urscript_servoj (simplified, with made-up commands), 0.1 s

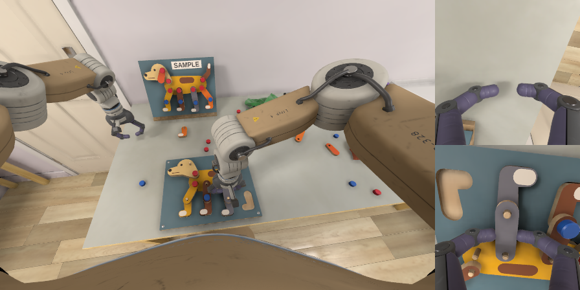R joints 93 -8 -112 101 -69 -4 98, 280 -29 20, 1 0 -100, -18 98 0, 25, tips 0 -23 129, 0 19 130. L joints 95 21 -128 40 -66 29 45, 517 381 48, 0 0 -100, -35 94 0, 23, tips 0 21 130, 0 -19 131. Torso joints 473. Base. Head 0 53. Camera 98 2 553, 59 0 -80, 0 -100 0
right: servoj([1.6190, -0.1473, -1.9466, 1.7548, -1.1989, -0.0619, 1.7086])
right: rq_move(205)
right: set_thumb([0.000, -0.023, 0.129])
right: set_index([0.000, 0.019, 0.130])
left: servoj([1.6495, 0.3680, -2.2293, 0.7001, -1.1581, 0.5010, 0.7780])
left: rq_move(208)
left: set_thumb([0.000, 0.021, 0.130])
left: set_index([0.000, -0.019, 0.131])
set_torso([0.473])
set_base([0.000, 0.000, 0.0000])
set_head([0.0017, 0.9314])

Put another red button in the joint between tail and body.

right: servoj([1.6172, -0.1473, -1.9483, 1.7537, -1.1978, -0.0633, 1.7072])
right: rq_move(191)
right: set_thumb([0.000, -0.025, 0.129])
right: set_index([0.000, 0.022, 0.130])
left: servoj([1.6295, 0.3634, -2.2279, 0.6896, -1.1427, 0.4963, 0.7814])
left: rq_move(218)
left: set_thumb([0.000, 0.018, 0.129])
left: set_index([0.000, -0.013, 0.128])
set_base([0.000, 0.000, 0.0001])
set_head([0.0035, 0.9308])
